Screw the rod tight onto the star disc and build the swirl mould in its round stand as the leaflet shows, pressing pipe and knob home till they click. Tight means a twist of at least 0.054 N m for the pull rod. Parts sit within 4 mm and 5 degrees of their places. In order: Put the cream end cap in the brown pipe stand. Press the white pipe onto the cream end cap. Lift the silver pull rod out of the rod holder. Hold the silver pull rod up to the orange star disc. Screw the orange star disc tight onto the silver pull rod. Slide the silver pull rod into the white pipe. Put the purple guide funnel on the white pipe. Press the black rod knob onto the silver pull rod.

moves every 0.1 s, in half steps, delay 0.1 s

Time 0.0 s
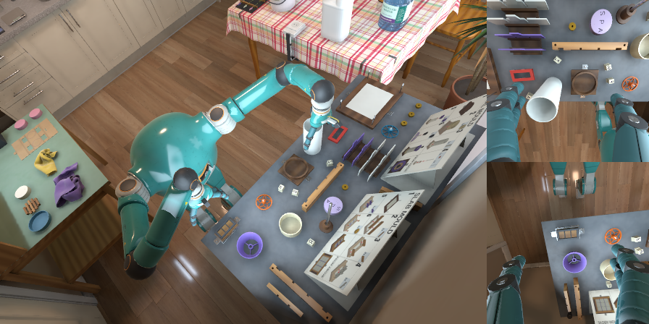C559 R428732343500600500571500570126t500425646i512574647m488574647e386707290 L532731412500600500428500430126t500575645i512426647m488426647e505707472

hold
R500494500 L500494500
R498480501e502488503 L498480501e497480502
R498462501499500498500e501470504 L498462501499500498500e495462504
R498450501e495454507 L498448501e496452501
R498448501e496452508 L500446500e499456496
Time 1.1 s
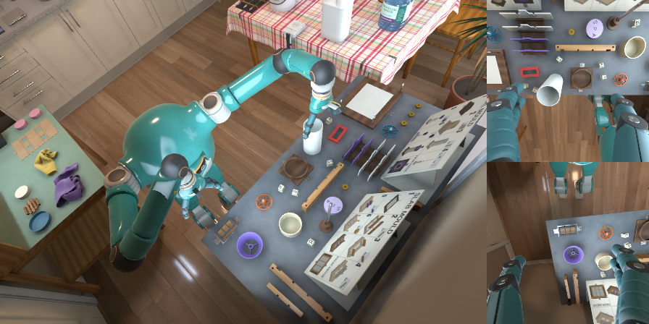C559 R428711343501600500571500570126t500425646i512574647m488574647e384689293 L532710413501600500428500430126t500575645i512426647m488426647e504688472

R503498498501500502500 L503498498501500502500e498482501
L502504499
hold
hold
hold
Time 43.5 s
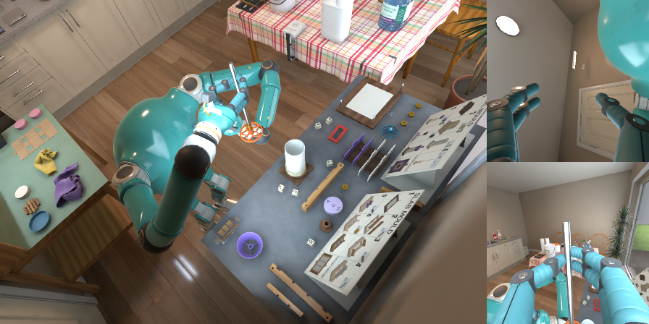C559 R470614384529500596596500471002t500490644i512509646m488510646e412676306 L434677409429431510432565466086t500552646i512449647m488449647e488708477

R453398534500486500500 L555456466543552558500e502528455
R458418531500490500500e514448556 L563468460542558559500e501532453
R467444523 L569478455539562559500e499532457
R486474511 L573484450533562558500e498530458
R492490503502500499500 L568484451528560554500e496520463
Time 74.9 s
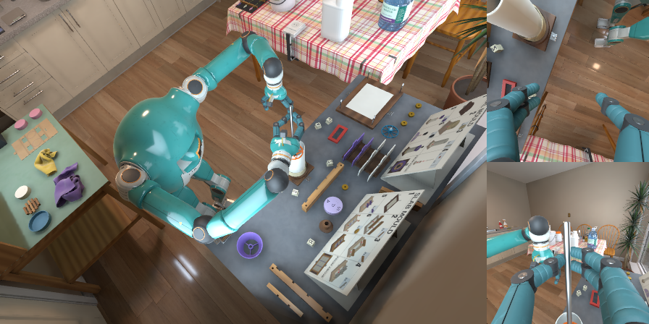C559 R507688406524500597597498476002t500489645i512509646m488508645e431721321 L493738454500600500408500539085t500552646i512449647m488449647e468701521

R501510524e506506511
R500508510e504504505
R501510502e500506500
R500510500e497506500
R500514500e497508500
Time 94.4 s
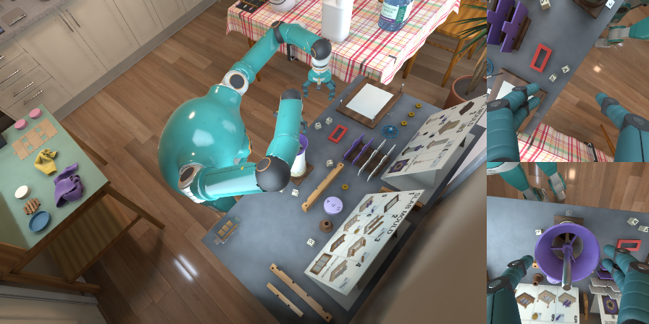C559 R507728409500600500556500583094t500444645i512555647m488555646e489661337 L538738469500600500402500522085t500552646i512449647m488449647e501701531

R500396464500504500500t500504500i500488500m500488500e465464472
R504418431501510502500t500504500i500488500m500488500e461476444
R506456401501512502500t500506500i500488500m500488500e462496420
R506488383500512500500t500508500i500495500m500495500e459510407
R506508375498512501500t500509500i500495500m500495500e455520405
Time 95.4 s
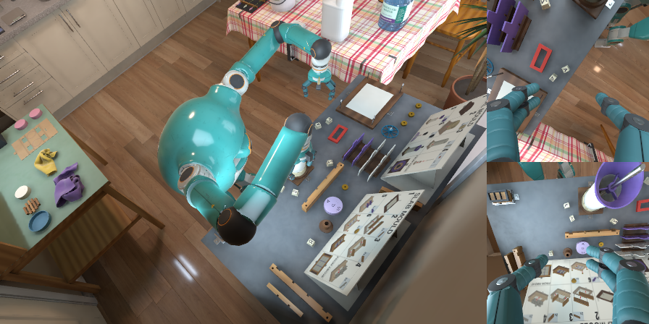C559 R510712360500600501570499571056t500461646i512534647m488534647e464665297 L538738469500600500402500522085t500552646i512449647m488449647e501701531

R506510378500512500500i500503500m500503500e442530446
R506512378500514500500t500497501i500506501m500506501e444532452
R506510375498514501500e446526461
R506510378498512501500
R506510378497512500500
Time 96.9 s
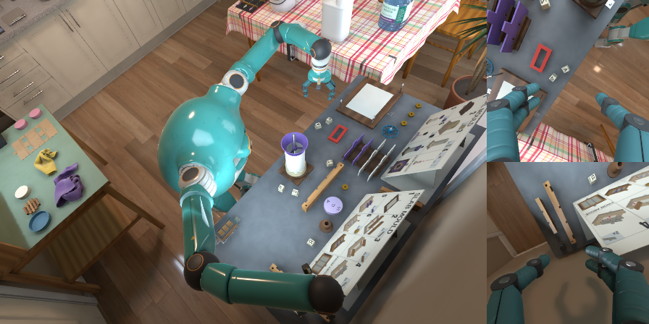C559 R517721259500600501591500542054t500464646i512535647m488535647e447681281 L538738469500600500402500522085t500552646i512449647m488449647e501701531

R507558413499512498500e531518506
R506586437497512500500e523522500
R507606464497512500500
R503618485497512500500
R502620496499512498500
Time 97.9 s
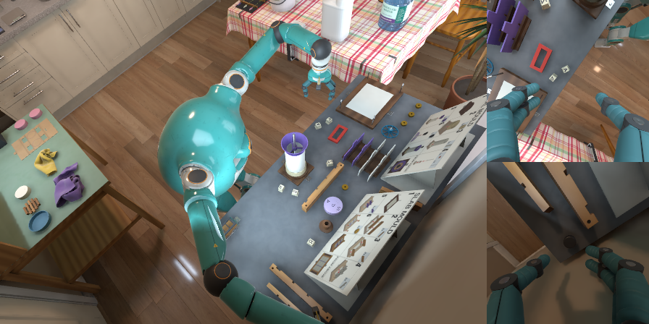C559 R518773245500600500597500525054t500464646i512535647m488535647e453698278 L538738469500600500402500522085t500552646i512449647m488449647e501701531

hold
hold
hold
hold
hold
R502518503t500505500i500495500m500495500
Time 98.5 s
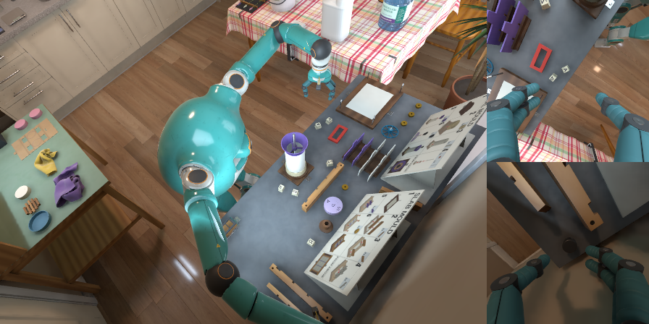C559 R518775245500600500597500525054t500464646i512535647m488535647e453698278 L538738469500600500402500522085t500552646i512449647m488449647e501701531

R505538506501500502500
R504550505t500505500i500495500m500495500
R504550502t500506500i500495500m500495500
R501542502t500506500i500495500m500495500
R501530502t500506500i500495500m500495500
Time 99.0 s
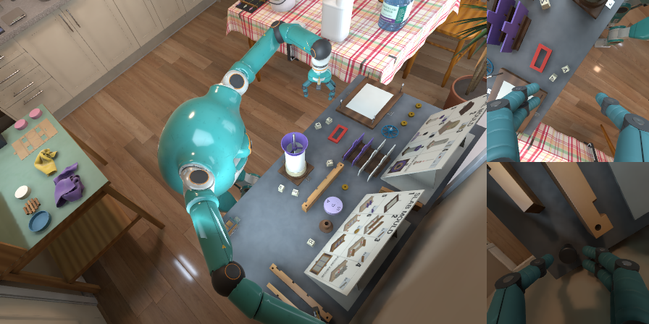C559 R519786246500600500597500525039t500472646i512528647m488528647e456704279 L538738469500600500402500522085t500552646i512449647m488449647e501701531

R500514500t500506500i500495500m500495500
Rt500506500i500495500m500495500
Rt500506500i500495500m500495500
R500500500t500506500i500495500m500495500
Rt500501500i500495500m500499500
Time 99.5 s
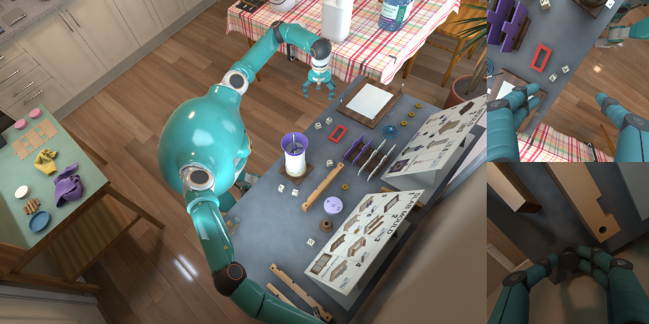C559 R519788246500600500597500525026t500479646i512521647m488523647e456705279 L538738469500600500402500522085t500552646i512449647m488449647e501701531

Rt500502499i500499499
Rt500514495i500491497m500489497
Rt500527488i500482493m500480493
Rt500528486i500480492m500478491
Rt500524489i500481493m500479492
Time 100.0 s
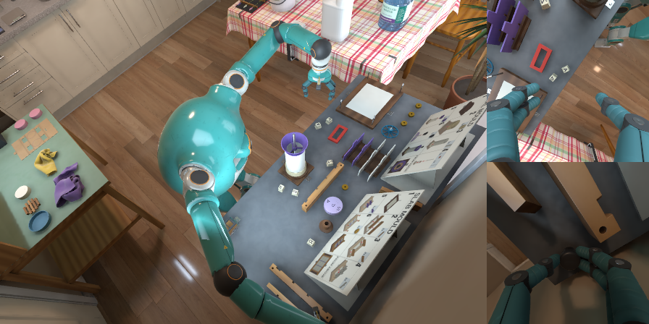C559 R519788246500600500597500525022t500482645i512520646m488522647e456705279 L538738469500600500402500522085t500552646i512449647m488449647e501701531

hold
hold
R500474500
R500444500500498500500
R500410500500494500500
R500390500500488500500e484450500
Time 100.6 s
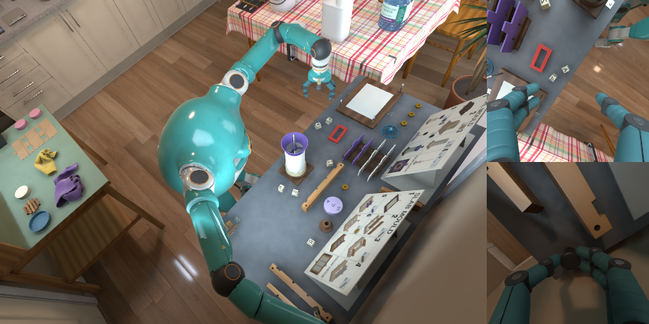C559 R519777246500600500596500527022t500482645i512520646m488522647e454700278 L538738469500600500402500522085t500552646i512449647m488449647e501701531

R500378500500486500500
R500376503501486502500t500524488i500480492m500478491
R499380508501488502500t500525488i500479492m500476491
R499382518500486500500t500528485i500476490m500474489
R499396544500486500500t500531483i500474489m500472488
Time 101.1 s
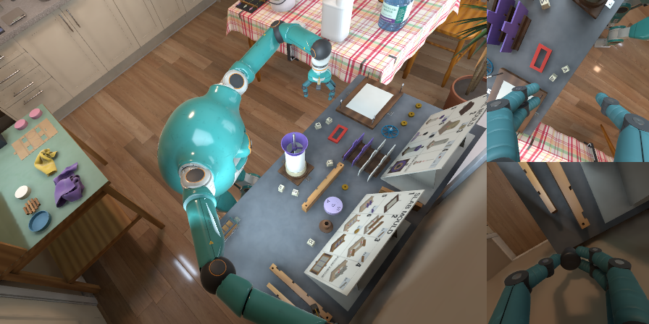C559 R519747247500600500593500538021t500482645i512519646m488522647e450688279 L538739469500600500402500522085t500552646i512449647m488449647e501700531

R499414572501486502500e478462505
R498440591501486502500
R497464602501488502500
R496476611500488500500
R498482619502486499500
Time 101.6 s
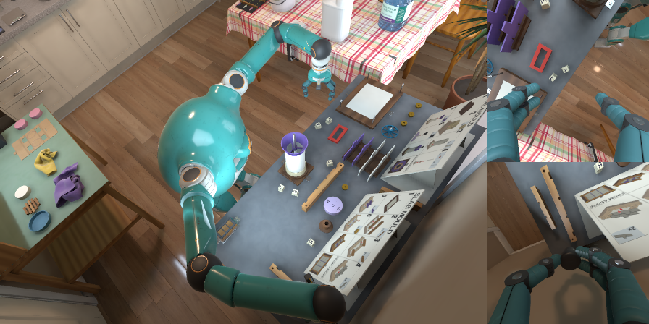C559 R518729272500600499586500551021t500482645i512519646m488522647e443682279 L538738469500600500402500522085t500552646i512449647m488449647e501701531

R497482622503486500500
R499482624501486502500e507480509
R499482624501486502500
R497480622503486500500
R497482622503486500500
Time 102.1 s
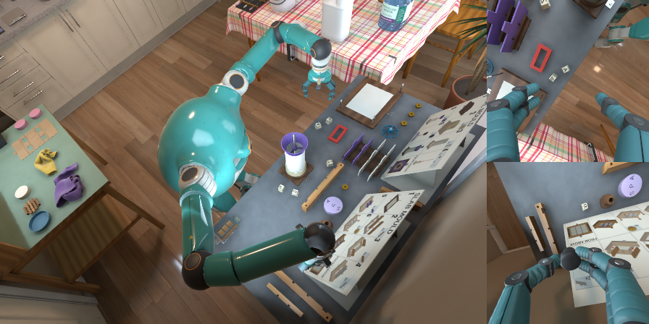C559 R516724305500600499579500562021t500482645i512519646m488522647e446677281 L538738469500600500402500522085t500552646i512449647m488449647e501701531

R497482622503486500500
R499480624502486499500e542474528
R499480624502486499500e549468535
R496480623501486502500
R496480623501486502500
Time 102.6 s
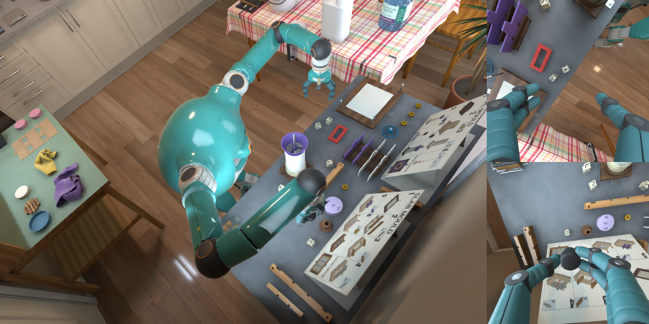C559 R515719335500600500571500570021t500482645i512519646m488522647e458670290 L538738469500600500402500522085t500552646i512449647m488449647e501701531

R497482622502486499500
R497480622502486499500e556468561
R496480621501486502500e555466569
R496480621501486502500e554468577
R497482622502486499500e552472581
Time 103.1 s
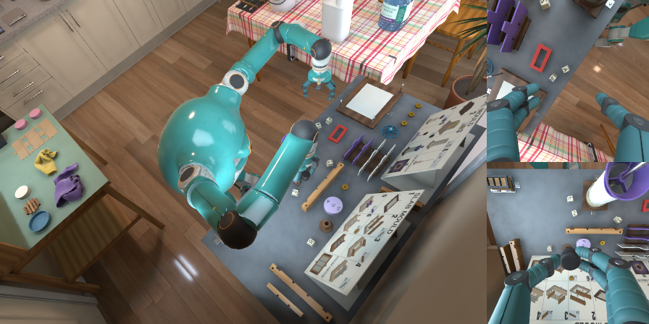C559 R513713371499600500560501580021t500482645i512519646m488522647e474662308 L538738469500600500402500522085t500552646i512449647m488449647e501701531

R496482623502486499500e547474588
R496484623502488499500e543478593
R496488618502490499500e537484595
R497494597e525488580
R498502568501498502500e518496558
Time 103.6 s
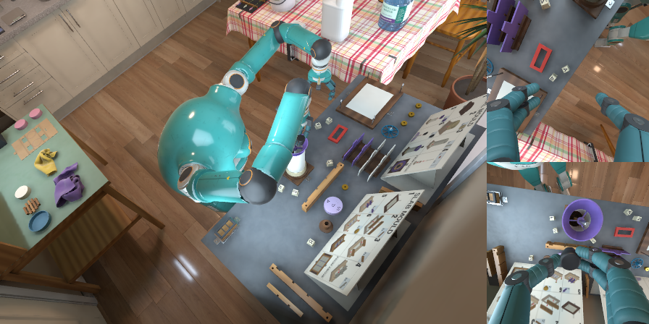C559 R512710401500600500552500585021t500482645i512519646m488522647e485657332 L538739469500600500402500522085t500552646i512449647m488449647e502701531

R497502535
hold
R500500500502500499500
R502500499
R497502500
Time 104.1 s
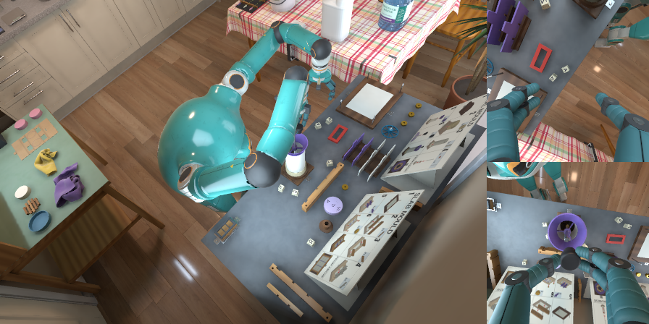C559 R511710407500600500552500586021t500482645i512519646m488522647e486656336 L538738469500600500402500522085t500552646i512449647m488449647e501701531

R481510505500500497500
R469518509503500495500t500530484m500471487
R475520507502500496500
R491518502
R500516500
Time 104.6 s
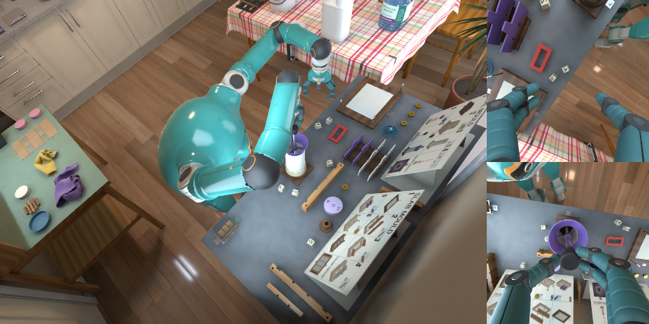C559 R506714409502600501552498585021t500482645i512519646m488522647e485657335 L538738469500600500402500522085t500552646i512449647m488449647e501701531

R501514502
R500514500
R500514500
R500510500
hold
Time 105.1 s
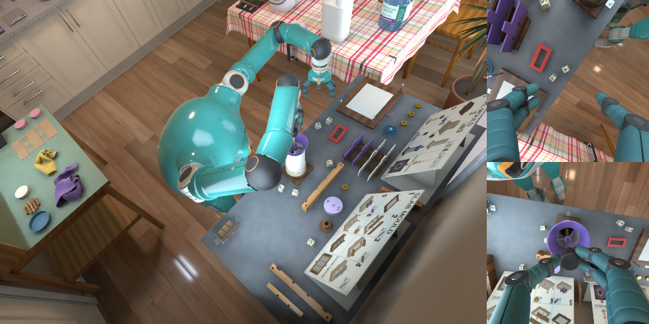C559 R506718409502600501552498586021t500482645i512519646m488522647e486658335 L538738469500600500402500522085t500552646i512449647m488449647e501701531

hold
hold
R500506500
R500514500
R500518500
R500518500
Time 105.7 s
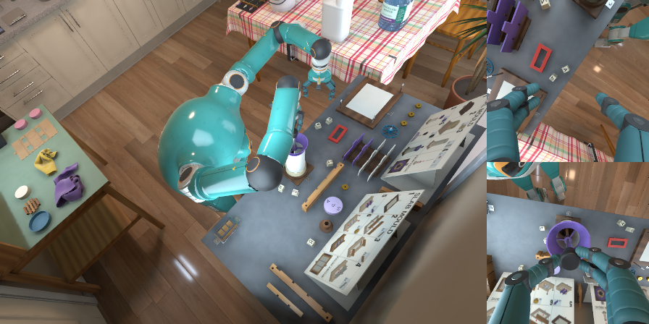C559 R506720409502600501552498586021t500482645i512519646m488521646e487659335 L538738469500600500402500522085t500552646i512449647m488449647e501701531

R502516499500506500500e498498501
R502514499500516500500
R501514502498534501500t500531482i500475489m500473489
R501514502498550501500
R501514502500558500500
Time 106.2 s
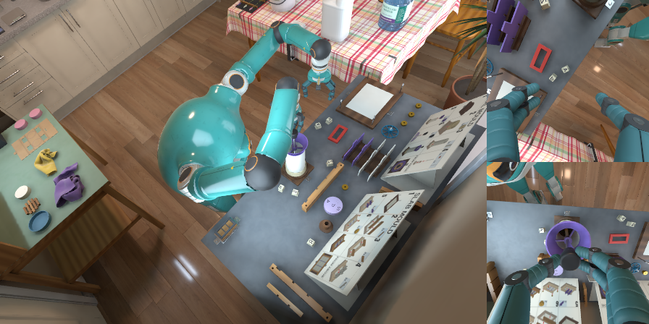C559 R506720409503600501570497571021t500482644i512519646m488522646e486656336 L538738469500600500402500522085t500552646i512449647m488449647e501701531

R500512500501556502500e489484509
R499500498500536503500
R499488498
R500486500
hold
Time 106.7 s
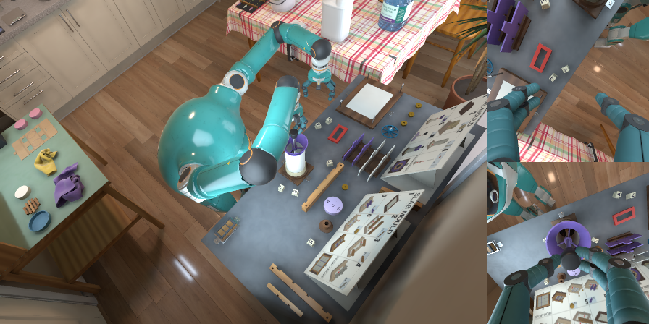C559 R506719409503600500586498551021t500482644i512519646m488522646e483653337 L538738469500600500402500522085t500552646i512449647m488449647e501701531

hold
hold
R500500500500532500500e506504501
R501502502500566500500
R500504503501578502500e499496508
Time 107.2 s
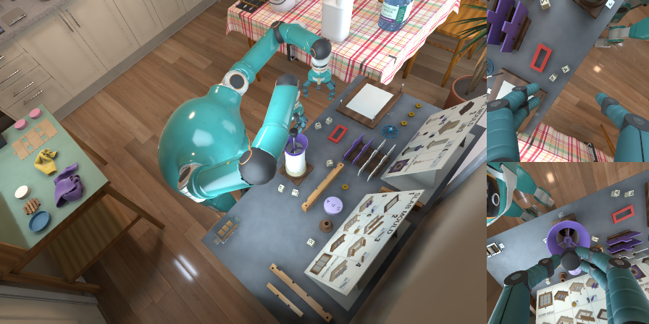C559 R506718409503600500593497536021t500482644i512519646m488522646e483653337 L538738469500600500402500522085t500552646i512449647m488449647e501701531

R500504503501572502500e504504505
R500506503500546500500
R501508502
R500506500
hold
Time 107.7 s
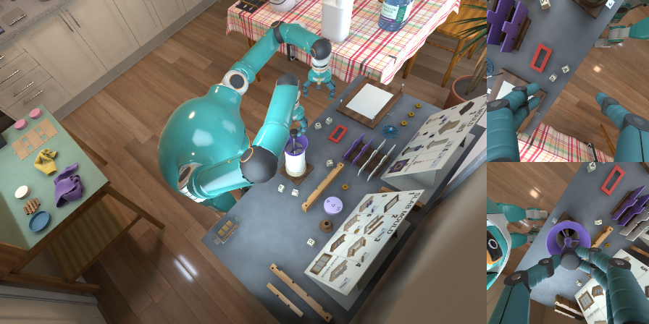C559 R506720410503600499600497494021t500482644i512519646m488522646e484654338 L538738469500600500402500522085t500552646i512449647m488449647e501701531

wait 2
Rt500517493i500487495m500486495
Rt500500501i500499500m500499500
Rt500499500i500501500m500501500
Rt500498500i500502500m500502500
Rt500497499i500503500m500503500
R500502500t500491500i500508500m500508500
Rt500489500i500509500m500508500
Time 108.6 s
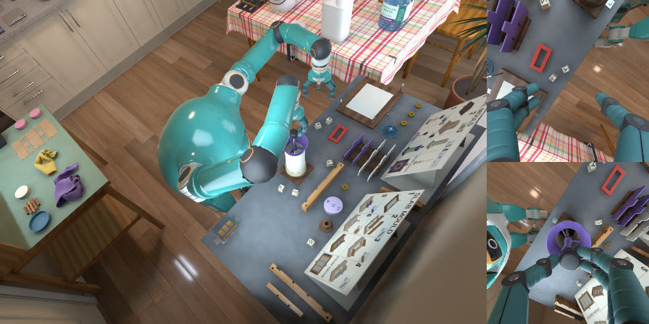C559 R506720410502600499600498494035t500475645i512525646m488528647e484654338 L538738469500600500402500522085t500552646i512449647m488449647e501701531

Rt500492501i500507500m500504500
Ri500503500
hold
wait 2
R500478500
R500456497
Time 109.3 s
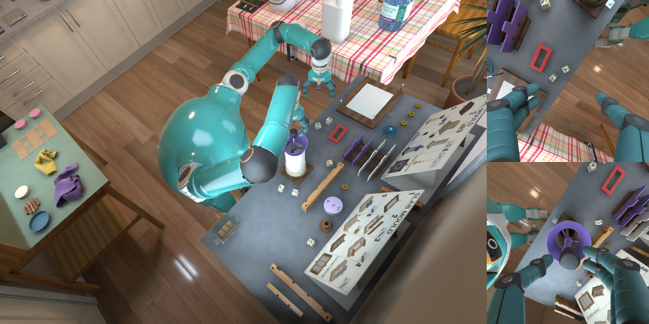C559 R506717410502600499600498494044t500469646i512530646m488530647e484653338 L538738469500600500402500522085t500552646i512449647m488449647e501701531

R507440479e497504480
R514440456e496510463
R525460429
R528482414
R532500405
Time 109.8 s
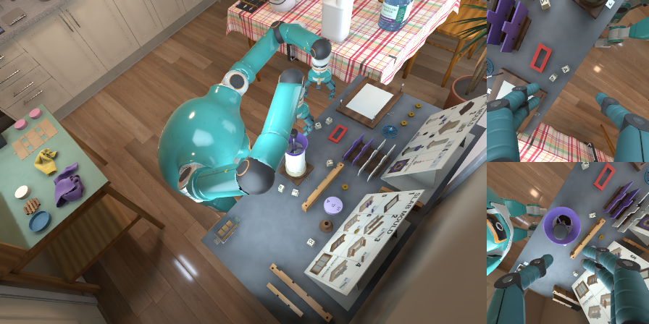C559 R512706393502600499600498494044t500469646i512530646m488530647e481655327 L538738469500600500402500522085t500552646i512449647m488449647e501701531

R532506411
R526508426
R519506447e485506468
R509502473e492500486
hold
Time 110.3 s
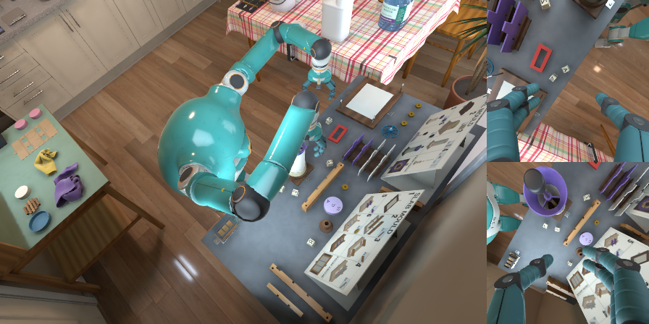C559 R517708379502600499600498495044t500469646i512530646m488530647e477659315 L538738469500600500402500522085t500552646i512449647m488449647e501701531

hold
R501500502
hold
hold
hold
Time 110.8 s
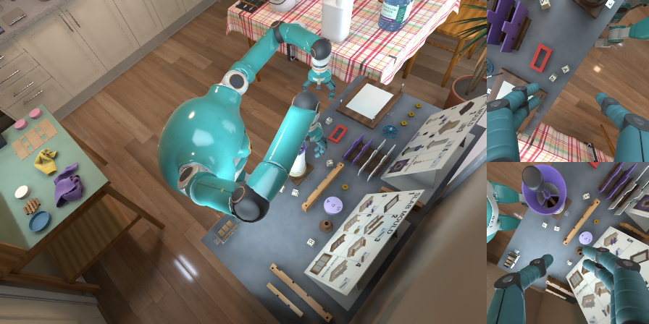C559 R517708379503600499600497494044t500469646i512530646m488530647e478659315 L538738469500600500402500522085t500552646i512449647m488449647e501701531

hold
hold
hold
hold
hold
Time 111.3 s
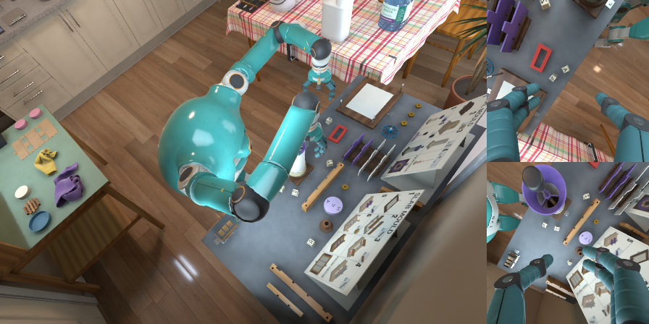C559 R517708379503600499600497494044t500469646i512530646m488530647e478659315 L538738469500600500402500522085t500552646i512449647m488449647e501701531

done
